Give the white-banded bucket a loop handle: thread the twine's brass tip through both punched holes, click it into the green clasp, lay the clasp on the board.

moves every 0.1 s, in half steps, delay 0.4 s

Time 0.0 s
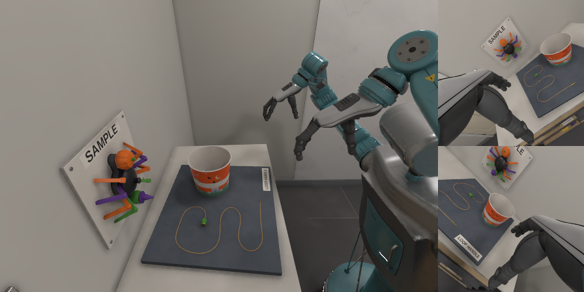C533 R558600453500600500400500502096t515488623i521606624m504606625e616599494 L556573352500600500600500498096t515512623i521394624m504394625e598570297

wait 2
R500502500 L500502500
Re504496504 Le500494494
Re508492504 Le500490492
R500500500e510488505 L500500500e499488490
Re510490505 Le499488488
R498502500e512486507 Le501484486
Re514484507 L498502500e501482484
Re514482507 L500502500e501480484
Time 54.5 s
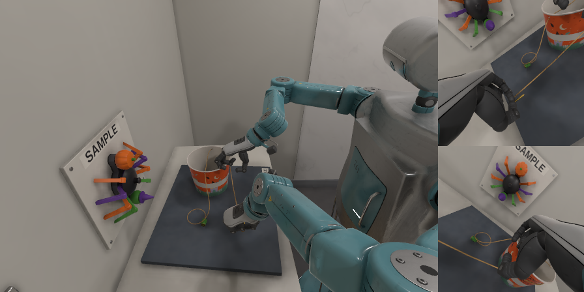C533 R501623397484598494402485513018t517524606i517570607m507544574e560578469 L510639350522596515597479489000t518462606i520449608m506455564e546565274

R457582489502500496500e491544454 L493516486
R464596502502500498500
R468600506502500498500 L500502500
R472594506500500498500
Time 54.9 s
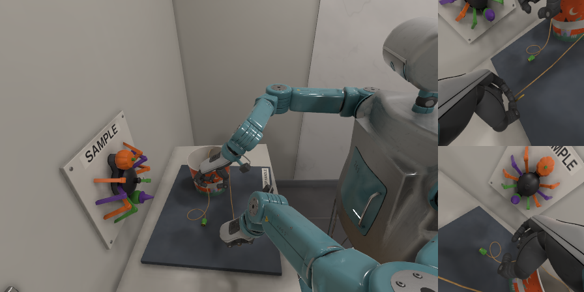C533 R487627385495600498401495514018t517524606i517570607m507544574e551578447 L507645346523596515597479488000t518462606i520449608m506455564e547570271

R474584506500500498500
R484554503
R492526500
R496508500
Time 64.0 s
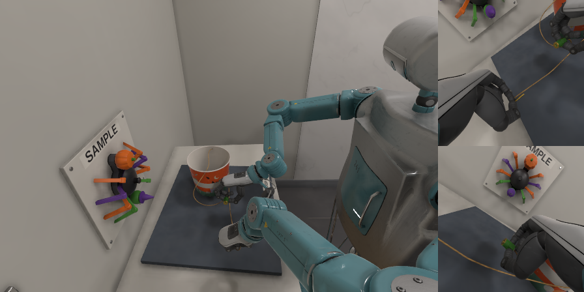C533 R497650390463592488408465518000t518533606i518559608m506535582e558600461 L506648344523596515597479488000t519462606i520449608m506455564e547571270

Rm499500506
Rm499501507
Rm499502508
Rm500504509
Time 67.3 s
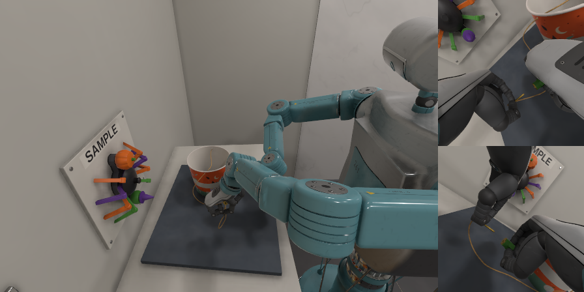C533 R497650390463592488408465518000t518533606i518559608m506538597e558600461 L496645371522597497597478492000t519462606i520449608m506455564e536569306

hold
hold
Lt500496498
hold
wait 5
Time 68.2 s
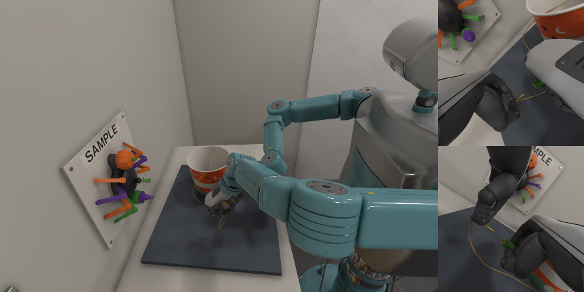C533 R497650390463592488408465518000t518533606i518559608m506538597e558600461 L496645371522597497597478492000t518462606i520449608m506455564e536569306

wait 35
L500500506496502500500
L499502514492504500500
L499502522488506501500
L499504524486508501500
L499504522
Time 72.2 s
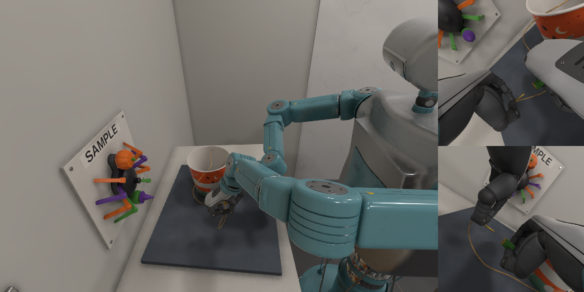C533 R497650390463592488408465518001t518533606i518559608m506539598e558600461 L496645371522597497597478492000t518462606i520449608m506455564e536569306

L501504518
L503502518
L503502516500500502500
L501502512
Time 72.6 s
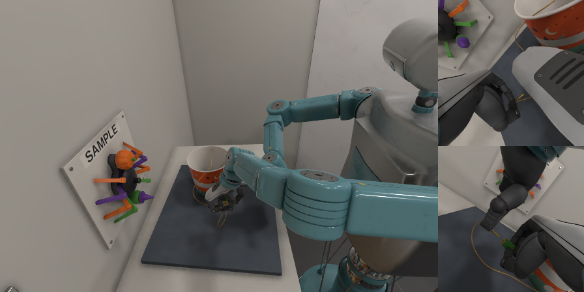C533 R497650390463592488408465518001t518533606i518559608m506539598e558600461 L496646375522597489597477490000t518462606i520449608m506455564e535569313

L500502508
hold
hold
L500500500
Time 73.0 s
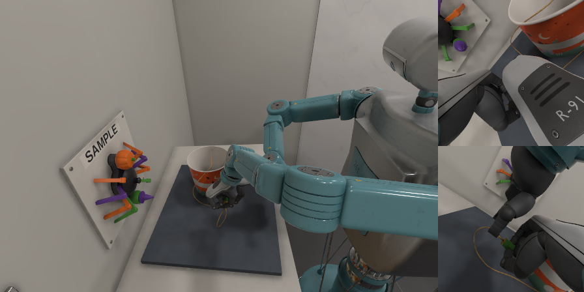C533 R497650390463592488408465518001t518533606i518559608m506539598e558600461 L496646379521597487597478489000t518462606i520449608m506455564e535570317

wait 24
Lt500498499i500502499
Lt500499500i500501500
Lt500501500i500499500
Lt500502500i500498500
Lt500503500i500497500
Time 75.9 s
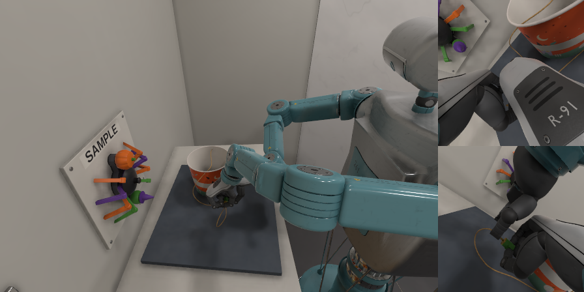C533 R497650390463592488408465518001t518533606i518559608m506539598e558600461 L496647379521597488597478489000t518462606i520449608m506455564e535571317

Lt500507500i499490500m500501504
Lt500505500m500500506
Lt499502500i498493500m500500506
Li499498500m500500506
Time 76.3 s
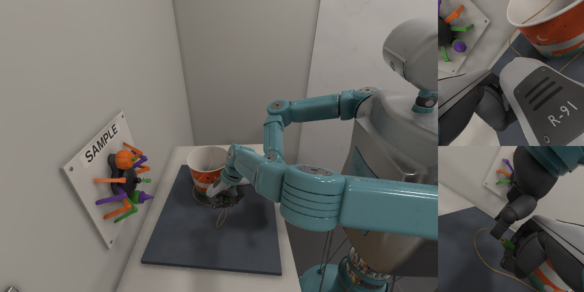C533 R497650390463592488408465518001t518533606i518559608m506539598e558600461 L496647379521597488597478489000t518463606i520448608m506455564e535571317

hold
Lm500500502
Lm500500501
Lm500500501
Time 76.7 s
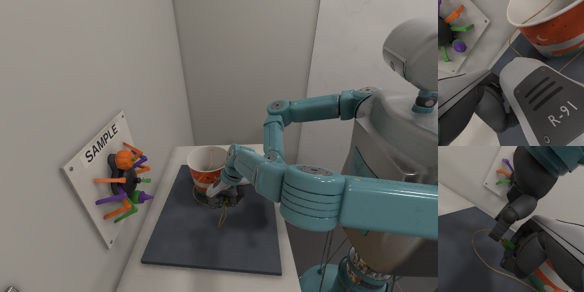C533 R497650390463592488408465518001t518533606i518559608m506539598e558600461 L496647379521597488597478489006t518468606i519439608m506456570e535571317

hold
L500498498
L498490492
L495486486502498500500
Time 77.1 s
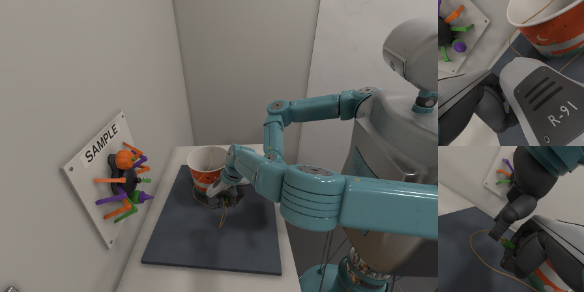C533 R497650390463592488408465518001t518533606i518559608m506539598e558600461 L496647379521597488597478489005t517468606i518438608m506456573e535571317

L489490481510496497500
L483498479514492497500
L483506483514492497500
L489512491510496499500e499502486
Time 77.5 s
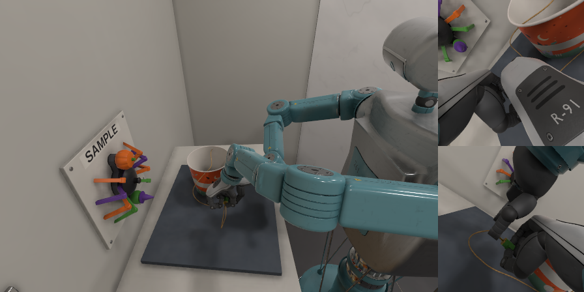C533 R497650390463592488408465518001t518533606i518559608m506539598e558600461 L496646379521597488597478489005t517468606i518438608m506456574e536570317

L496510496e500502494
hold
L500502500
hold
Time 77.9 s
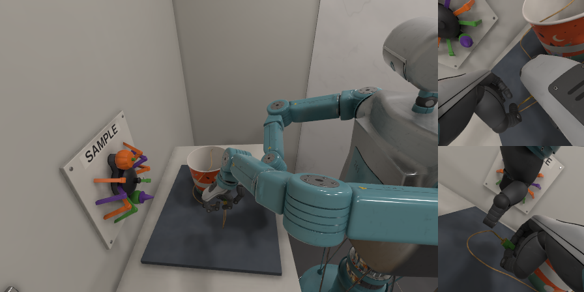C533 R497650390463592488408465518001t518533606i518559608m506539598e558600461 L493645375522597496597477492005t517468606i518438608m506456574e535571311

hold
hold
hold
hold
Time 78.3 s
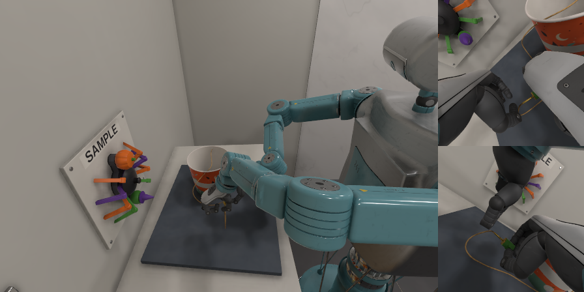C533 R497650390463592488408465518001t518533606i518559608m506539598e558600461 L492646375522597498597478492005t517468606i518438608m506456574e535571310

hold
hold
hold
hold
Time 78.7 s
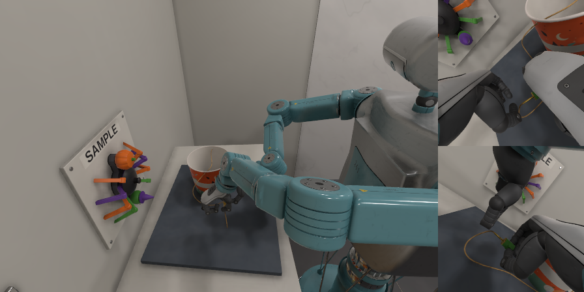C533 R497650390463592488408465518001t518533606i518559608m506539598e558600461 L492646375522597498597478492005t517468606i518438608m506456574e535571310

hold
hold
hold
hold
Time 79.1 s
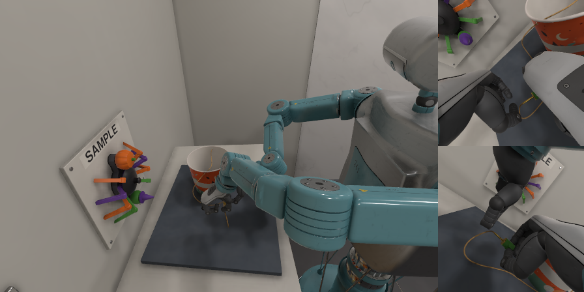C533 R497650390463592488408465518001t518533606i518559608m506539598e558600461 L492646375522597498597478492005t517468606i518438608m506456574e535571310

hold
hold
hold
hold
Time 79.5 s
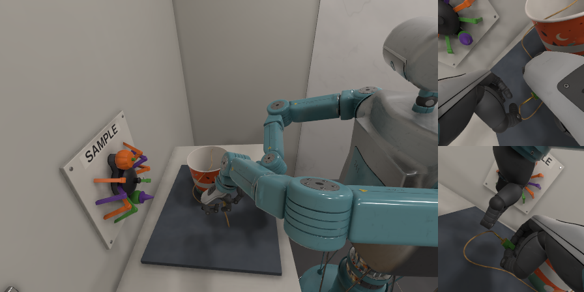C533 R497650390463592488408465518001t518533606i518559608m506539598e558600461 L492646375522597498597478492005t517468606i518438608m506456574e535571310

hold
hold
hold
hold
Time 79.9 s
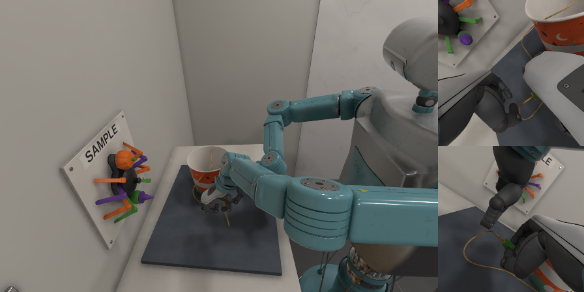C533 R497650390463592488408465518001t518533606i518559608m506539598e558600461 L492646375522597498597478492005t517468606i518438608m506456574e535571310

hold
hold
hold
hold
